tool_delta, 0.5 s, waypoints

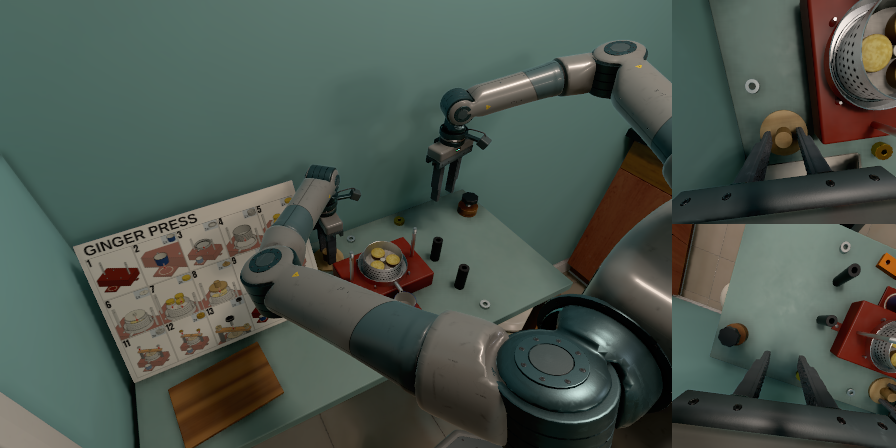R 274 695 866, 0 100 0, -80 0 -60, 50. L -59 813 750, 0 100 0, 42 0 -91, 45. Base. Camera 841, -3 68 73, 100 4 0

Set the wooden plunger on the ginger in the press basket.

R500500500500500499500 L500500486500500500479 B500499500
